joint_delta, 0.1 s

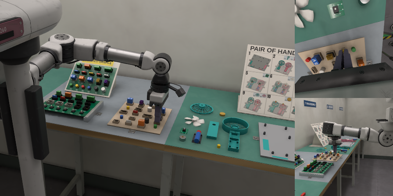R joints -6 98 95 93 83 85 6, 657 -354 831, 0 1 -100, -100 5 0, 4. Torso joints 561. Camera -449 -550 1427, 89 19 -41, 23 -97 5

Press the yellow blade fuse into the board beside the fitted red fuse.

R495509491503491508501496
